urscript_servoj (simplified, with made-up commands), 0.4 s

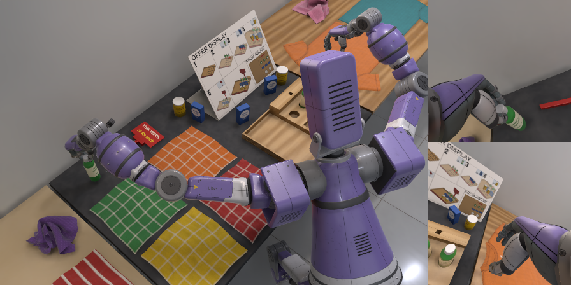R joints 133 51 -64 76 -99 85 -172, 637 -298 213, 0 0 -100, 96 27 0, 48, tips 15 15 125, 24 78 126, 6 78 125, -10 40 66. L joints 136 76 -70 43 63 -75 8, 474 741 150, 0 1 -100, -70 -72 -1, 16, tips 15 -30 124, 24 -60 126, 6 -61 126, -10 -42 56. Torso joints 272. Base. Camera -501 544 1256, 62 -17 -77, -31 -95 -3
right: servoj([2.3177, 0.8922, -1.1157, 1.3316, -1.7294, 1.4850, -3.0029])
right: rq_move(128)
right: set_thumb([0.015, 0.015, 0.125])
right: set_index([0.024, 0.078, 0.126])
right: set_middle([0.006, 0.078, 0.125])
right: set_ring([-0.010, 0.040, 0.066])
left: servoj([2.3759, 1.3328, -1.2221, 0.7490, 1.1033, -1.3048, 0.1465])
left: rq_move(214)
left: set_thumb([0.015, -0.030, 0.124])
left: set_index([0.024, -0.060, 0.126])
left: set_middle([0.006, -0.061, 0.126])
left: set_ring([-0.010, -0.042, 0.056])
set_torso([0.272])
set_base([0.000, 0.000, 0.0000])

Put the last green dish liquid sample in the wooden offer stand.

right: servoj([2.3176, 0.8930, -1.1154, 1.3325, -1.7292, 1.4849, -3.0028])
right: set_thumb([0.015, 0.016, 0.125])
right: set_ring([-0.010, 0.041, 0.065])
left: servoj([2.4279, 1.3490, -1.1979, 0.8298, 1.0607, -1.3945, 0.1707])
left: rq_move(254)
left: set_thumb([0.016, -0.045, 0.120])
left: set_index([0.023, -0.053, 0.123])
left: set_middle([0.005, -0.053, 0.123])
